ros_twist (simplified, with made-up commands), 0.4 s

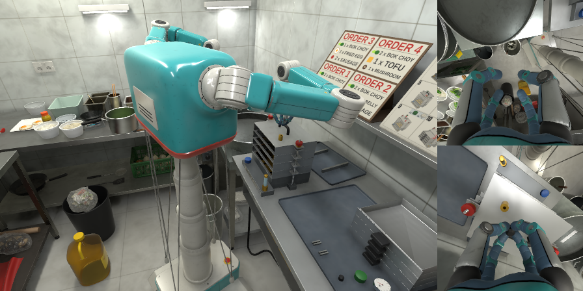R 383 -164 295, 0 0 -100, 56 83 0, 9, tips 0 -10 123, 11 0 123, 0 13 122, -12 0 123. L 359 324 322, 0 0 -100, 24 -97 0, 40, tips 0 26 123, 26 0 123, 0 -27 123, -27 0 123. Base. Camera -358 -779 746, 48 71 -52, 82 -57 -2

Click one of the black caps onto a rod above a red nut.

right_twist: {linear: {x: 0.145, y: 0.232, z: 0.018}, angular: {x: -0.01, y: -0.01, z: 0.35}}
right_gripper: {position: 0.000}
right_thumb: {thumb_x: 0.000, thumb_y: 0.007, thumb_z: -0.004}
right_index: {index_x: -0.010, index_y: 0.000, index_z: -0.008}
right_middle: {middle_x: 0.000, middle_y: -0.012, middle_z: -0.009}
right_ring: {ring_x: 0.011, ring_y: 0.000, ring_z: -0.008}
left_twist: {linear: {x: 0.000, y: 0.000, z: 0.000}, angular: {x: 0.00, y: 0.00, z: 0.00}}
left_gripper: {position: 0.040}
left_thumb: {thumb_x: 0.000, thumb_y: 0.000, thumb_z: 0.000}
left_index: {index_x: 0.000, index_y: 0.000, index_z: 0.000}
left_middle: {middle_x: 0.000, middle_y: 0.000, middle_z: 0.000}
left_ring: {ring_x: 0.000, ring_y: 0.000, ring_z: 0.000}
cmd_vel: {linear: {x: 0.000, y: 0.000}, angular: {z: 0.000}}
